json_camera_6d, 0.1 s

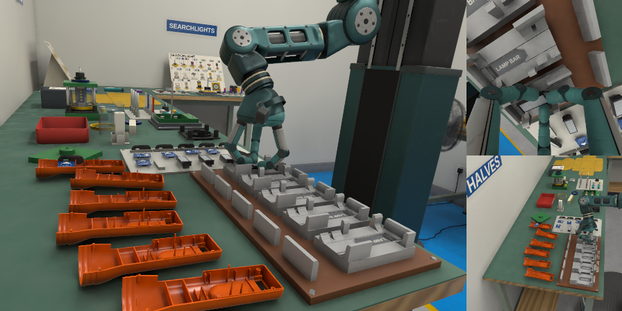R 40 25 678, -12 96 25, -83 -23 51, 17, tips 0 -19 136, 11 6 133, -17 10 137. Base. Camera 225, 8 -96 -27
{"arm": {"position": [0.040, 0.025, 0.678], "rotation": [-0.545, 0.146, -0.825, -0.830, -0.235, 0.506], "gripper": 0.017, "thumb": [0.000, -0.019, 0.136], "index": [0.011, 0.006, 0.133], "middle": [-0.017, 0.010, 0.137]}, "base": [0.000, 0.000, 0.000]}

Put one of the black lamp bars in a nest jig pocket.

{"arm": {"position": [0.041, 0.027, 0.680], "rotation": [-0.548, 0.167, -0.820, -0.831, -0.218, 0.511], "gripper": 0.002, "thumb": [0.000, -0.014, 0.133], "index": [0.011, 0.007, 0.134], "middle": [-0.011, 0.006, 0.133]}, "base": [0.000, 0.000, 0.000]}
